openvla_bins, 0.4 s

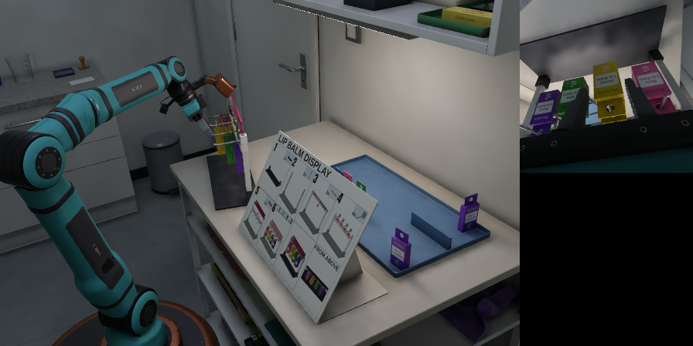R -165 -139 1574, 49 73 49, -17 -47 87, 53. Base. Camera 809, -8 -87 -49

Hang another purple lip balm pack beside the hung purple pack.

134 73 98 120 114 134 123 128 128 128
